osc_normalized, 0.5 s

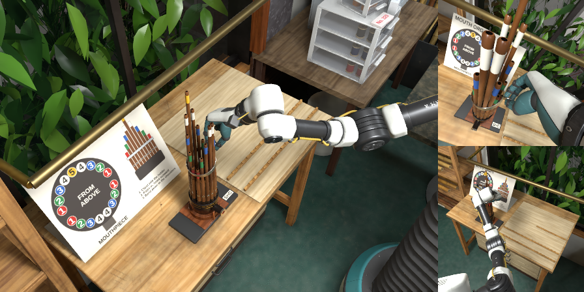R 610 -555 278, 26 4 -97, 29 -96 3, 0, tips 15 39 124, 24 54 125, 6 53 125, -9 40 59, -21 40 54. Base. Camera 1003 69 1136, -35 -54 -76, -84 55 0

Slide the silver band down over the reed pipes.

[-0.012, -0.004, -0.005, 0.027, -0.152, 0.000, 1.00, 0.000, 0.000, 0.000, 0.000, 0.000, 0.000, 0.000, 0.000, 0.000, -0.006, 0.005, -0.010, -0.003, 0.010, -0.018, 0.000, 0.000, 0.000]
